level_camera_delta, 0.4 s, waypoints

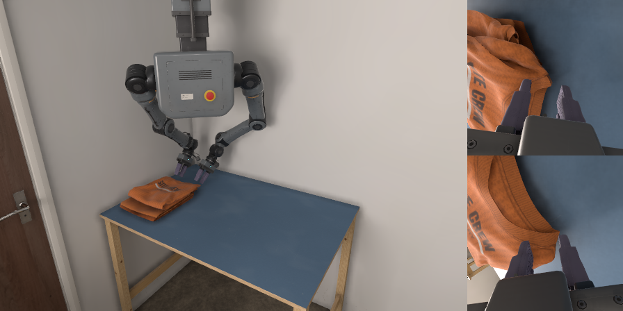R -218 829 1706, -51 77 -39, 60 64 48, 36. L -355 828 1796, -37 81 -46, 50 59 64, 36. Base. Camera 892, 0 37 93, 100 1 0

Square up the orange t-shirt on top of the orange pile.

R513488513510495486500 L509488515511500491500 B500500500
